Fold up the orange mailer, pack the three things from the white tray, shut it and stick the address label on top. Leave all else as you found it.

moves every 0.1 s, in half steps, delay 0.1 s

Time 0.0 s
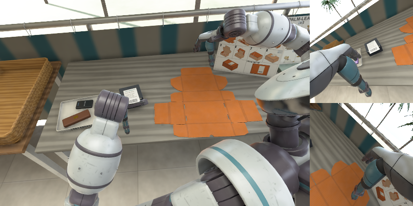C551 R556642443500600500458500591119t521486652i530630654m506630655e677621432 L456652354501600500542499409119t521514652i530370654m506370654e433668248

hold
R500496500 L500496500
R500488500e493512500 L500488500e498474487
R502476499e487514500 L500478500e496454478
R502468499e487504500 L502468499e496444478
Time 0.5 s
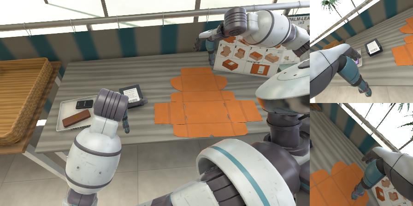C551 R556639443500600500457500590119t521486652i530630654m506630655e676623432 L456649354501600500542499409119t521514652i530370654m506370654e432662245

R500460500e486494498 L502460499e496440481
R499452498e486486498 L500450500e496430481
R500444500e483480498 L500444500e494424482
R500446500e486476498 L500446500e496432485
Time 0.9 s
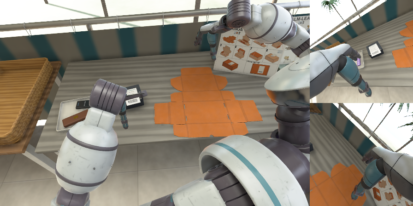C551 R556628443500600500457500590119t521486652i530630654m506630655e673620432 L456638354501600500542499409119t521514652i530370654m506370654e431647242

R500452500e490472497 L500450500503500500500e499440488
R500460500e495474496 L500460500e500450490
R500464500503500500500e495476496 L500464500e500454493
R500468500e495478496 L498466501e501458494
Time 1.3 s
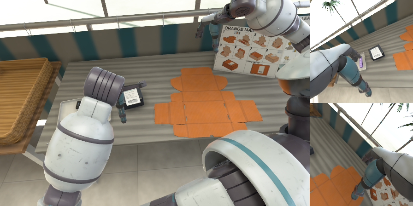C551 R556618443500600501458499591119t521486652i530630654m506630655e671614431 L456629354501600501542500409119t521514652i530370654m506370654e431635239

R500466500500500500500e495476496 L498464501e501458494
R500462500e495474496 L500464500e501456494
R500462500e494472495 L502464499e500454493
R500462500e495472496 L502464499e501454492
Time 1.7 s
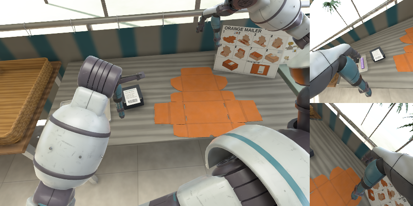C551 R556610443500600501457499590119t521486652i530630654m506630655e670609430 L456621354501600501543500409119t521514652i530370654m506370654e431625238

R500464500e495472494 L500462500e501454494
R500460500e495470494 L500458500e502450493
R500456500e495466494 L500454500e501444492
R500456500e495466494 L500456500e501446492
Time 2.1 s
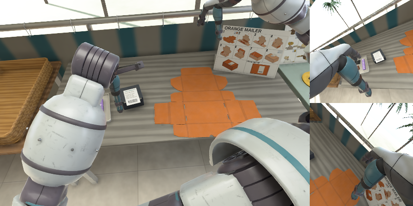C551 R556601443500600500457499591119t521486652i530630654m506630655e669602429 L456611354501600501542500409119t521514652i530370654m506370654e431613236

R499458498e494468492 L500458500e501446492
R500458500e496468491 L500460500e503448490
R500460500e497468490 L500460500e504448489
R500462500e498470487 L500462500e503444488
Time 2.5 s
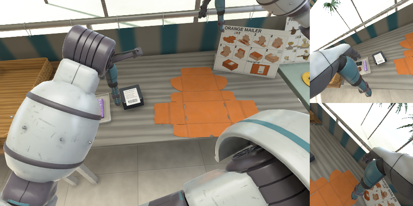C551 R556592442500600500458500591119t521486652i530630654m506630655e668595427 L456603354501600501542500409119t521514652i530370654m506370654e431601234

R500466500e496472485 L500464500e505444486
R500476500e500478483 L500474500e508452487
R498490501e498492484 L498488501e506464488
R500502503499500498500e493508490 L498498501499500498500e502478493
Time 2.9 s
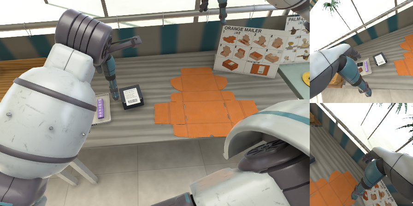C551 R556586442500600501457499590119t521486652i530630654m506630655e667590423 L456597354501600501542500409119t521514652i530370654m506370654e432591231

R500508503e493514498 L498504501e499492498
hold
hold
hold
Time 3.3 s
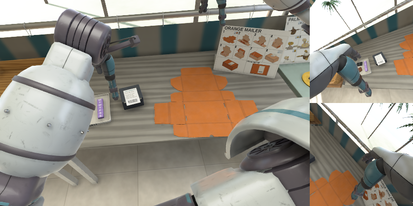C551 R556588443500600500457501591119t521486652i530630654m506630655e666592423 L455598355501600500542499409119t521514652i530370654m506370654e432590231

hold
L502498499 B497502497
B491507491
B483514483
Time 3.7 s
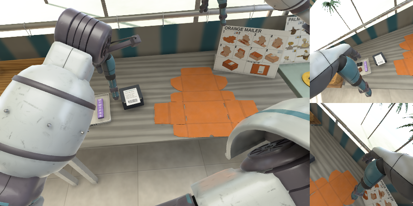C551 R558588442501600499459501591119t521486652i530630654m506630655e667592420 L456598355501600500541499409119t521514652i530370654m506370654e431590231

B476520476
B469526470
B464530465
B460533461
